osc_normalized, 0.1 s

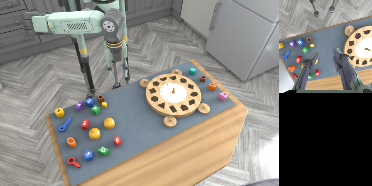R 567 -94 205, -1 1 -100, 24 97 1, 48. Base. Camera 1205 -324 838, -58 31 -75, 47 88 0

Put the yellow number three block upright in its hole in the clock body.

[-0.005, -0.217, -0.053, -0.004, 0.002, -0.044, 0.20, 0.000, 0.000, 0.000]
